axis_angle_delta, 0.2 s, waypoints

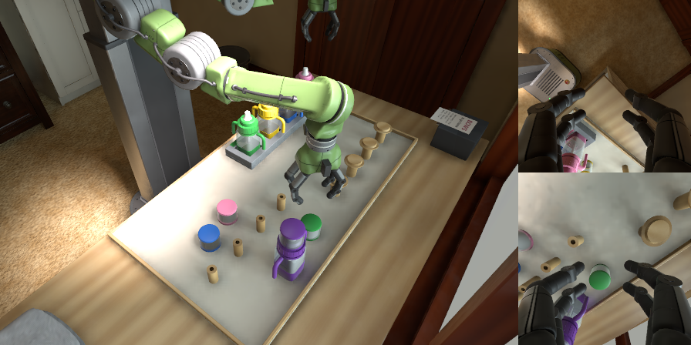R 628 -110 113, -1 0 -100, 62 79 0, 57, tips 18 -36 146, 18 36 146, -18 36 146, -18 -37 146. L 264 482 158, 0 0 -100, 69 72 0, 57, tips 18 37 147, 18 -36 147, -18 -37 146, -18 37 147. Base. Camera 883 -626 760, -43 54 -72, 78 62 0

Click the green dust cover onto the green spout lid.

right position: 2.4 -3.3 -2.6; rotation: -0.10 -0.66 -0.74 0.9; gripper: 5.8; thumb: 0.0 -0.1 0.0; index: 0.0 0.0 0.0; middle: 0.0 0.0 0.0; ring: 0.0 0.0 0.0
left position: 0.0 0.0 0.0; rotation: 0.22 -0.72 -0.66 0.2; gripper: 5.7; index: 0.0 0.0 0.0; middle: 0.0 0.0 0.0; ring: 0.0 0.0 0.0
base: 0.0 0.0 0.0
